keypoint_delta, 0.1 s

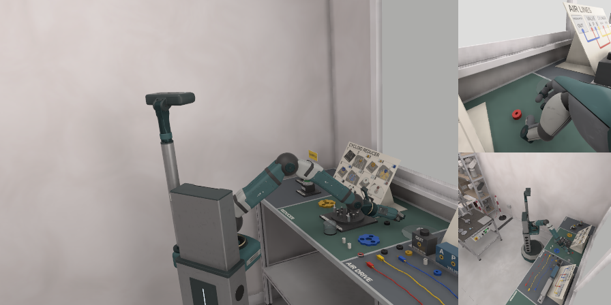R 658 873 1693, 46 66 59, 79 0 -61, 21, tips 17 22 107, 17 72 107, 6 44 74. Base. Camera 906, -3 28 96, 99 11 0

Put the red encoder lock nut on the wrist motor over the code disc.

R507503509495500503502500498t500499500i500501500m500500500 B500500500
